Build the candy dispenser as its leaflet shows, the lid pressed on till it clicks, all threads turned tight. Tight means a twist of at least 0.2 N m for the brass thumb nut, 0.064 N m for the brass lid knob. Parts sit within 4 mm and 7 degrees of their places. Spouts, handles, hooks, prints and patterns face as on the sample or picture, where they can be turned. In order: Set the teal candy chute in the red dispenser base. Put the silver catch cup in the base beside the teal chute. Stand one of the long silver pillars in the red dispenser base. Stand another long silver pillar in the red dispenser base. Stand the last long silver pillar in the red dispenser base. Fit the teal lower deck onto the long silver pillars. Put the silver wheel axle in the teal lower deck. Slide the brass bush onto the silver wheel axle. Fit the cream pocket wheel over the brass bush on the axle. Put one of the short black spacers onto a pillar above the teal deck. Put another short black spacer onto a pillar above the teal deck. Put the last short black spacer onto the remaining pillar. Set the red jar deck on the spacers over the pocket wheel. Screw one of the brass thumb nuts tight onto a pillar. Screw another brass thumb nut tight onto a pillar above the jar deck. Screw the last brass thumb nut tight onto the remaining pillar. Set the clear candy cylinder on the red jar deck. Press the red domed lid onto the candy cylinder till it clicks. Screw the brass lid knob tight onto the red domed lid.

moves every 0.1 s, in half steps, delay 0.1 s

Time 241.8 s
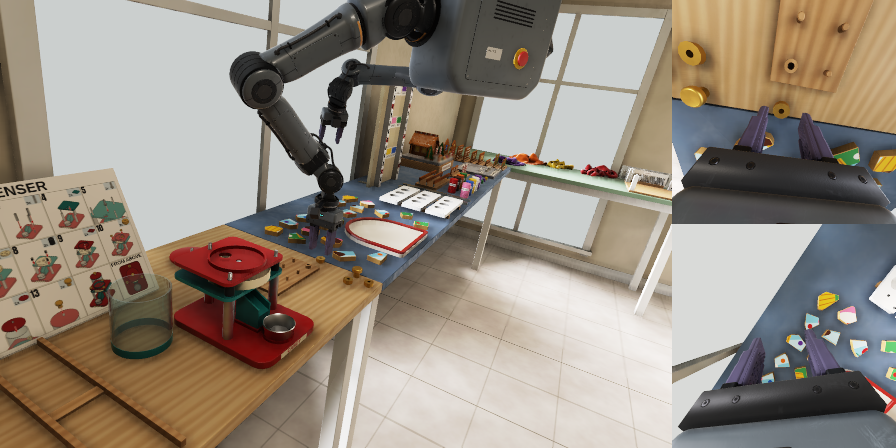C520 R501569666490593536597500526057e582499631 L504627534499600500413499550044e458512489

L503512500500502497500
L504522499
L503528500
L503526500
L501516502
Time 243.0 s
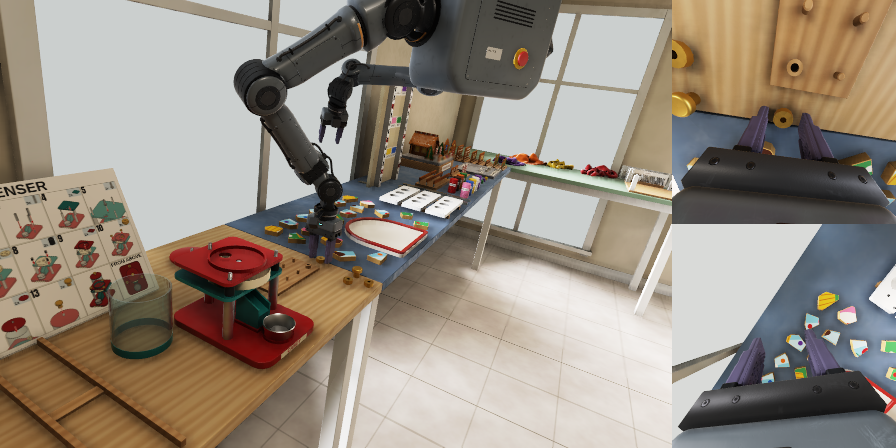C520 R501569666490593536597500526057e583499631 L505634533501600500414501551044e460515490

hold
hold
hold
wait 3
L498490497500498500500
L494480492500494500500
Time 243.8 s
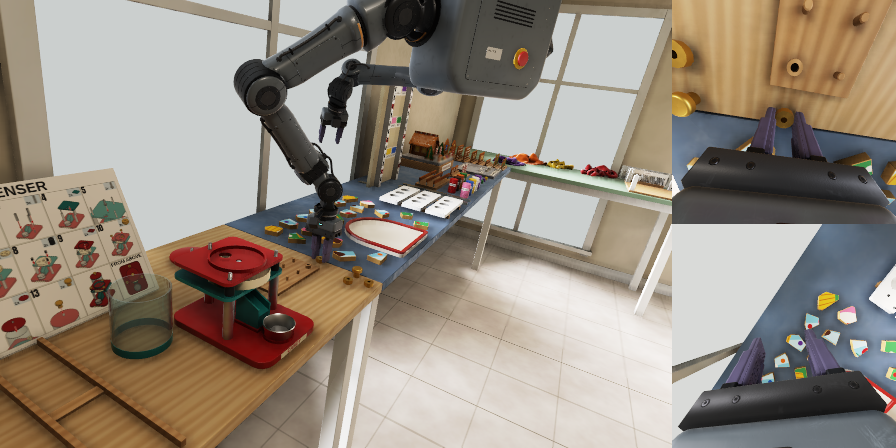C520 R501569666490593536597500526057e583499631 L505634533501600500414501551026e460515490

L480470477500486500500
L468462461500478500500
L456456446500470500500
L451454439500462500500
L446454436500460500500
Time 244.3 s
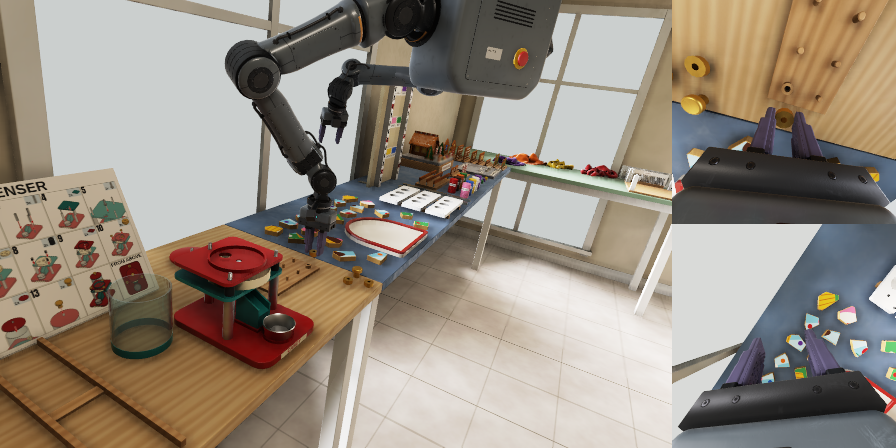C520 R501569666490593536597500526057e583499631 L498625525501600500407500536026e456504482

L445454434500460500500
L443452432500458500500
L445452431500458500500
L443452432500458500500
L445452431500458500500
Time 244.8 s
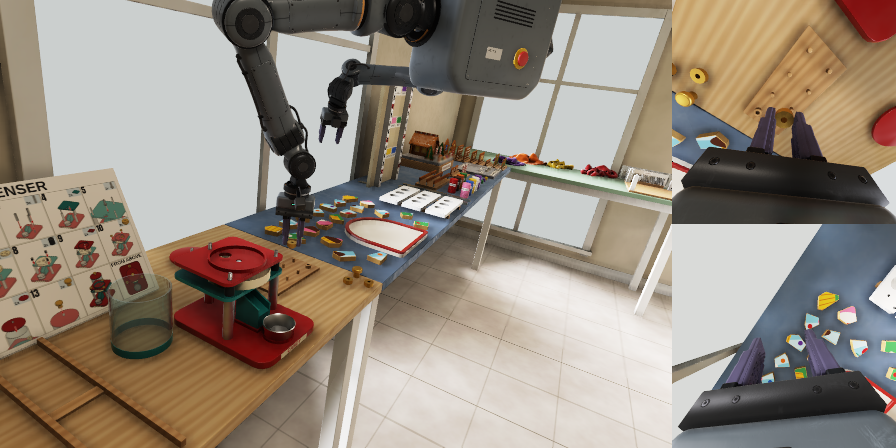C520 R501569666490593536597500526057e583499631 L483612507500600500400500497026e452480472

L445454431500460500500
L445454431500460500500
L443452432500458500500
L443452432500458500500e516428491
L443452432500460500500e518434491
